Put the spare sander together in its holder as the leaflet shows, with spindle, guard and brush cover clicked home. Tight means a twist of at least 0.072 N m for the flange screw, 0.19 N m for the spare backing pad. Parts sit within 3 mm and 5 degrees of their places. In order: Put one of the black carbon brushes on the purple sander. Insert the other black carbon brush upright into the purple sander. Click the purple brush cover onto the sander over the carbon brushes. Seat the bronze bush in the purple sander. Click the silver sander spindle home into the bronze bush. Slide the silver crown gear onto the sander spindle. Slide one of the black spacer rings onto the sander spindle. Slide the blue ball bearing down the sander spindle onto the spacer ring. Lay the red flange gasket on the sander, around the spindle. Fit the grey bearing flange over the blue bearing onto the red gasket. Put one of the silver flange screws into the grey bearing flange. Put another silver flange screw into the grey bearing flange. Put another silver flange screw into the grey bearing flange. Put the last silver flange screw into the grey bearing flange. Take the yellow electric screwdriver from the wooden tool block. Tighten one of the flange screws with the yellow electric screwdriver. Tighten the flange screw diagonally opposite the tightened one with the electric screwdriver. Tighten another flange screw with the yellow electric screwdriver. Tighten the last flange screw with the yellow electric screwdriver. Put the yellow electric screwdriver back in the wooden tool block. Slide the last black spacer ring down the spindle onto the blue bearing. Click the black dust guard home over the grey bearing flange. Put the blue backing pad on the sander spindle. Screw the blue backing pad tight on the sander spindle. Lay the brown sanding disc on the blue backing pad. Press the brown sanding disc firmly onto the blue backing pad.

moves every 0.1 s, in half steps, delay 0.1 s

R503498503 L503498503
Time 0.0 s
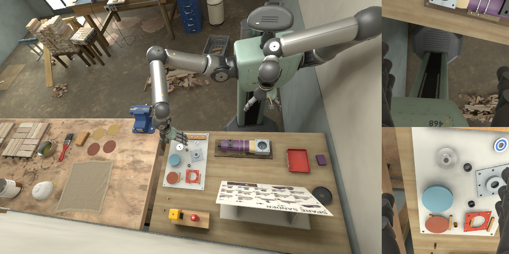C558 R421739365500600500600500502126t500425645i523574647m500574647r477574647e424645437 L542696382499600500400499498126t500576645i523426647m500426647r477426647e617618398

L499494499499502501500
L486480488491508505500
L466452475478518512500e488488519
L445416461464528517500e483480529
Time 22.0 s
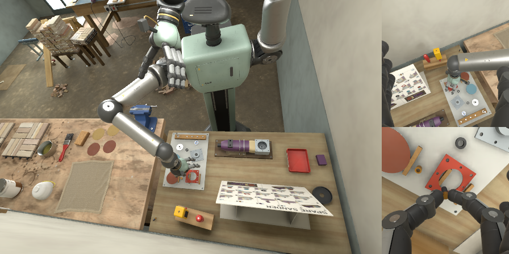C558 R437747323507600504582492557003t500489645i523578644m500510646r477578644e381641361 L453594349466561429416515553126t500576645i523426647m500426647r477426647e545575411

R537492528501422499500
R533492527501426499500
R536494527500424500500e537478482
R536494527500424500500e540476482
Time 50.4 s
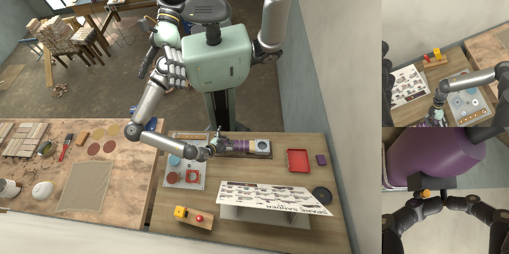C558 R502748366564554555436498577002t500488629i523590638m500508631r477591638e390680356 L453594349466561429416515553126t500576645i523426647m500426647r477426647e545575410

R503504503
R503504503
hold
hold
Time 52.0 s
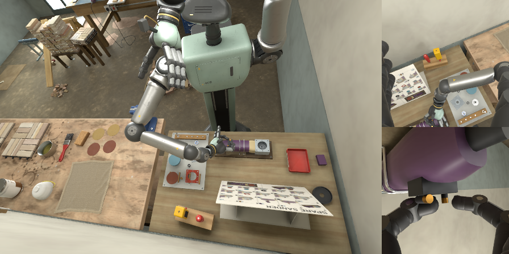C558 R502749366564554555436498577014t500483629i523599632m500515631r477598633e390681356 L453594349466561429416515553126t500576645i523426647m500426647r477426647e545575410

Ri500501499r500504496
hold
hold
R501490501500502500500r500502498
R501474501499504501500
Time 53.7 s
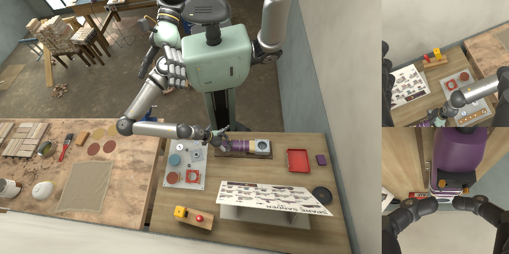C558 R500746359566576500495504600015t500483629i523603629m500515630r477601631e379678363 L453594349466561429416515553126t500576645i523426647m500426647r477426647e545575411

hold
hold
hold
R500502503500502500500
R500506503500506500500
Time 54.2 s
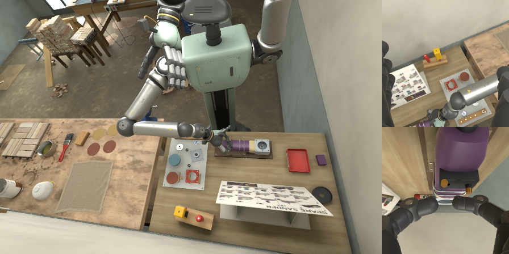C558 R500746358564576498498505600015t500483629i523603629m500515630r477601631e380678363 L453594349466561429416515553126t500576645i523426647m500426647r477426647e545575410

R497510503500510500500
R497510503500512500500
R500510503
R501510501500504500500
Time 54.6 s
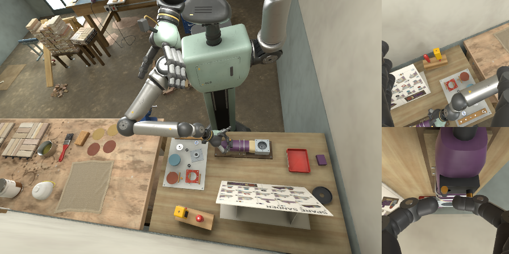C558 R499748358564576494505504600015t500483629i523603629m500515630r477601631e379680364 L453594349466561429416515553126t500576645i523426647m500426647r477426647e545575411

R501510501
hold
hold
hold
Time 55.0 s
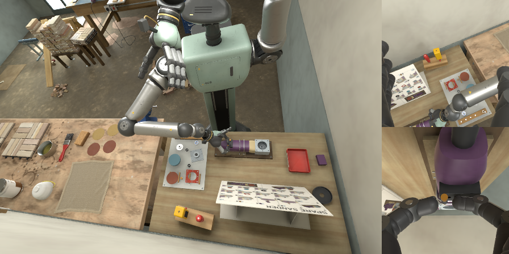C558 R499750358564576493506504600015t500483629i523603629m500515630r477601631e379681365 L453594349466561429416515553126t500576645i523426647m500426647r477426647e545575411

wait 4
Rt500504499m500497500r500502498
Rt500505499m500495500
hold
Rt500504500m500495500
Rt500503500m500495500
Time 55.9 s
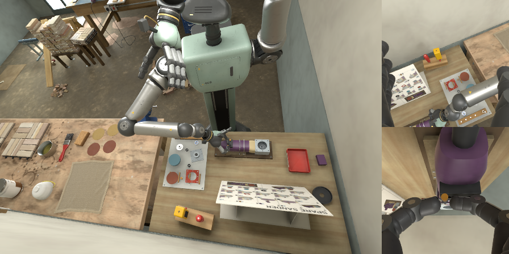C558 R499750358564576493506504600008t500486629i523603629m500512630r477600632e379681365 L453594349466561429416515553126t500576645i523426647m500426647r477426647e545575410

Rt500503500m500495500
Rt500504500m500495500
Rt500500499m500499499
Rt500501498i500498502m500496497r500501499
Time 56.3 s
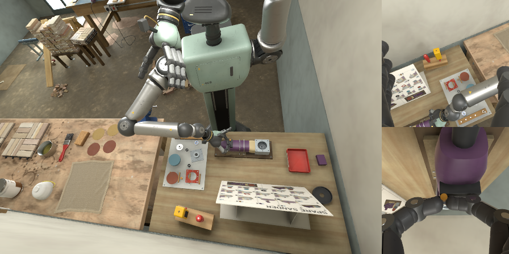C558 R499749358564576493506504600002t500488629i523603629m500508631r477600632e379681365 L453594349466561429416515553126t500576645i523426647m500426647r477426647e545575410

Rt500502498i500494505m500495496r500498502
Rt500503498m500494497r500495504
Ri500494505r500495504
Ri500494505r500495504
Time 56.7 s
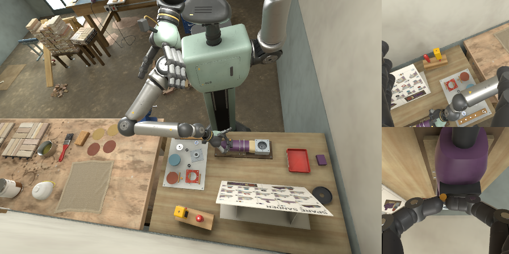C558 R499750358564576493506504600002t500488629i523598633m500508630r477598634e379681365 L453594349466561429416515553126t500576645i523426647m500426647r477426647e545575410

Ri500494505r500496503
Ri500493505
R503496503i500497502
R503494503
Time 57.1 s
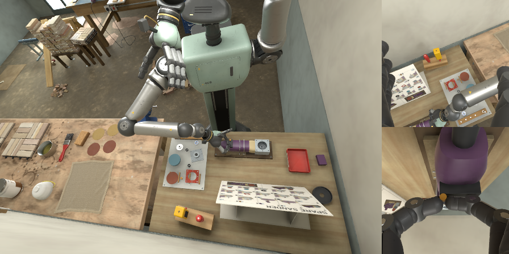C558 R499750358564576493506504600002t500488629i523593637m500508631r477593637e379681365 L453594349466561429416515553126t500576645i523426647m500426647r477426647e545575410

R503492500i500499500r500499501
R501492501
R503490503i500497502
R503486503i500495503
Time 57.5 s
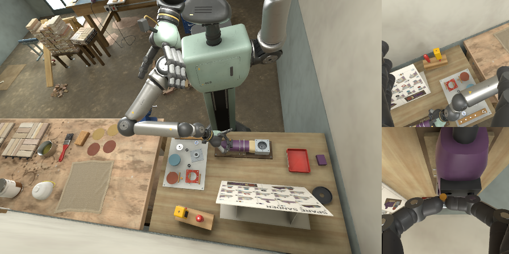C558 R500748358564576493506504600002t500488629i523590639m500508631r477592638e379681364 L453594349466561429416515553126t500576645i523426647m500426647r477426647e545575411

R503486503
hold
hold
hold
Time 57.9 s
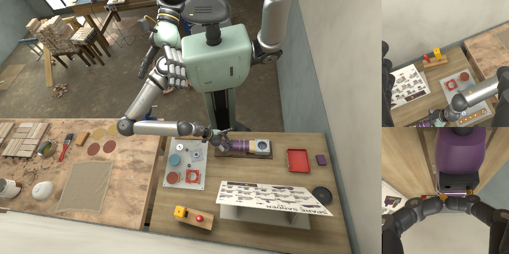C558 R500746358564576493506504600002t500488629i523585642m500508631r477590639e379680364 L453594349466561429416515553126t500576645i523426647m500426647r477426647e545575411

R501486501501508507500
R504474502502518517500
R507478502506530527500e582450429
R509488497510542537500
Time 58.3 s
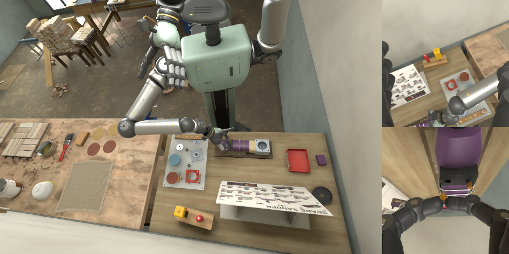C558 R499743358557581489515503599002t500488629i523584642m500507631r477590639e383677360 L453594349466561428416515553126t500576645i523426647m500426647r477426647e545575411

R509494495514550542500e656418415
R509494495520556545500e672384433
R505494493527560546500e664362462
R502496493530562544500e635378489
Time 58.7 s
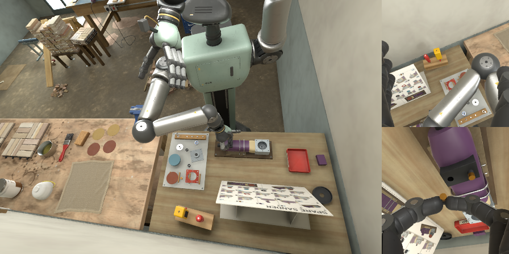C558 R501743357524596485550501587002t500488629i523584642m500507631r477590639e414658343 L454594349466561429416515553126t500576645i523426647m500426647r477426647e545575411

R502498493535562538500e603414505
R502498493541562533500e568460505
R500500492544560527500e538498500
R502500490547562522500e523510498
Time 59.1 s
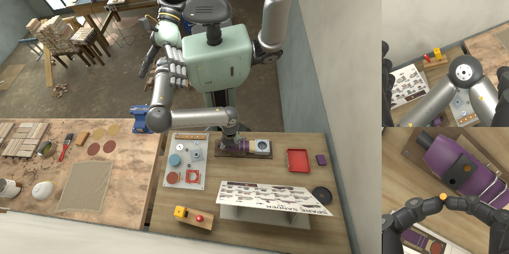C558 R500742355495600509584499555002t500488629i523584642m500507631r477590639e436640342 L454593350466561428416515553126t500576645i523426647m500426647r477426647e545575411

R499502490550562516500e503528494
R497502491551562510500e483548491
R496504496549562503500
R496506496550560498500
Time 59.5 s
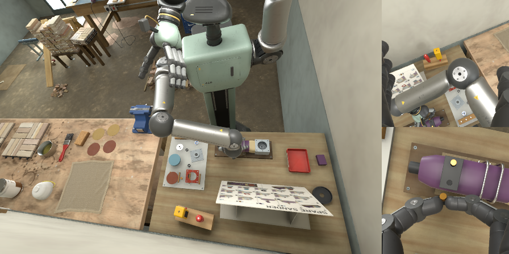C558 R500743354498588547599497510002t500488629i523584642m500507631r477590639e437646341 L454594349466561429416515553126t500576645i523426647m500426647r477426647e545575411

R493508495548558493500
R493506495540552490500
R494506497530540491500
R499504501520526492500
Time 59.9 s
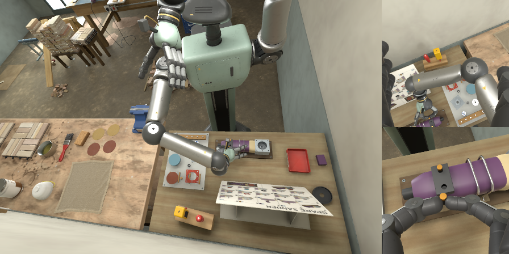C558 R500744353523570568596496472002t500488629i523584642m500507631r477590639e424661341 L454594349466561429416515553126t500576645i523426647m500426647r477426647e545575411

R503502503510514496500
R503500503504506499500
hold
hold
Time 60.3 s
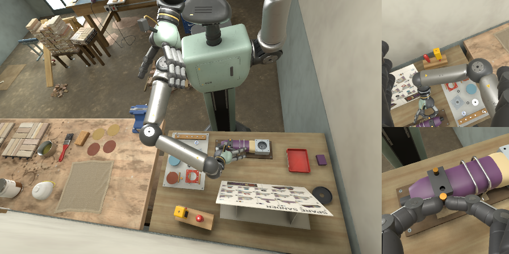C558 R500744352534562571591496459002t500488629i523584642m500507631r477590639e417667342 L453594350466561429416515553126t500576645i523426647m500426647r477426647e545575411

R501500504500498500500
R506502516504492499500
R512506527510488499500
R512510530510488502500
